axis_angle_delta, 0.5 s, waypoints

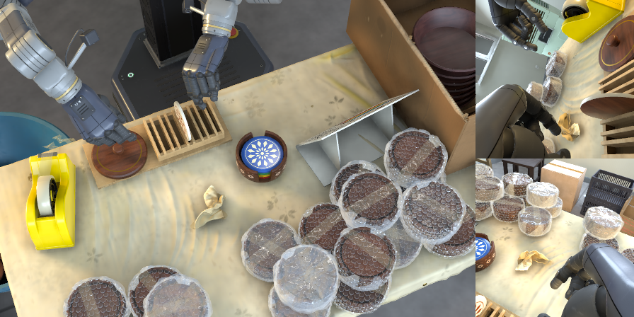R 547 -357 181, -2 46 -89, 100 4 0, 19, tips 15 23 125, 15 71 126, 6 43 75, -10 41 66, -21 39 59. L 529 -170 128, 51 -4 -86, -34 91 -25, 9, tips 15 -30 124, 15 -64 126, 6 -43 74, -10 -40 66, -21 -39 60. Camera 1364 -508 1408, -46 22 -86, 46 89 -2

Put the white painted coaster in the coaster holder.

right position: 0.0 0.0 0.0; gripper: 2.0; thumb: 0.0 0.0 0.0; index: 0.0 0.0 0.0; middle: 0.0 0.0 0.0; ring: 0.0 0.0 -0.1; little: 0.0 0.0 0.0
left position: -4.4 -5.1 -0.5; rotation: 0.51 -0.09 -0.86 28.6; thumb: 0.0 0.0 0.0; index: 0.0 0.1 0.0; middle: 0.0 0.0 0.0; ring: 0.0 0.0 0.0; little: 0.1 0.0 -0.1
